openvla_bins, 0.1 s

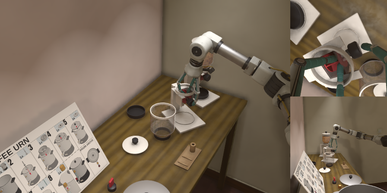R 207 -13 1467, -10 67 73, -55 58 -61, 44, tips 0 -9 200, 56 33 205, -7 9 198. Base. Camera 986, -1 -83 -56

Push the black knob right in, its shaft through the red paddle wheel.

128 128 128 128 128 128 56 128 128 128 128 128 128 129 126 128 128 128 128
